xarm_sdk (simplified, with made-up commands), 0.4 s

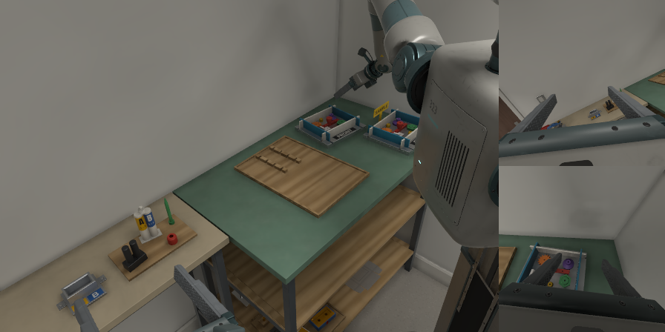R 40 -937 156, 37 -60 -71, -85 -53 1, 99. L 651 225 469, 57 -82 -7, -79 -53 -30, 128. Base. Camera 473 556 901, 1 -81 -59, -99 6 -9
right.set_servo_cartesian([39.7, -936.6, 156.2, 179.5, -45.1, -57.7])
right.set_gripper_position(657)
left.set_servo_cartesian([651.0, 224.6, 469.2, -103.4, -72.1, -132.2])
left.set_gripper_position(850)
base.move(0.0, 0.0, 0.0)

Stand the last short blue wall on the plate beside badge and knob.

right.set_servo_cartesian([9.8, -888.9, 203.0, 180.1, -44.9, -58.2])
right.set_gripper_position(850)
left.set_servo_cartesian([651.2, 224.4, 469.1, -103.5, -72.2, -132.1])
base.move(0.0, 0.1, 0.0)
